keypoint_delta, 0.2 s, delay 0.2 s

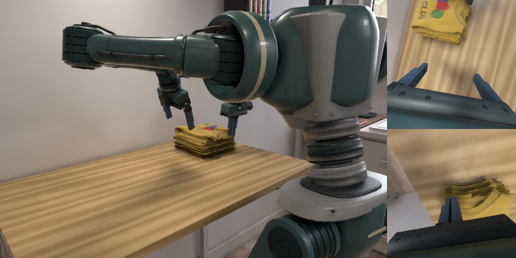R 147 301 1187, -9 99 11, -75 0 -67, 3. L -52 211 1014, 16 91 37, 65 18 -73, 110. Base. Camera 1186, -1 23 97, 100 2 0

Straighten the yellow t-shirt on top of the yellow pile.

R502492497504499503497499497 L500500500 B500500500
